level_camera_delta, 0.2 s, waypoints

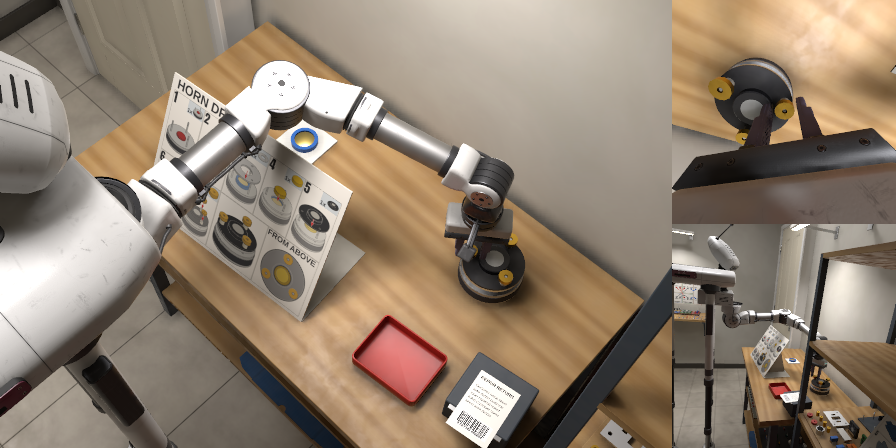R 229 1303 737, 0 100 1, -99 0 15, 34. Base. Camera 2195, -1 85 52, 100 1 0

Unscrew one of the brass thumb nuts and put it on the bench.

R500500500500561501500
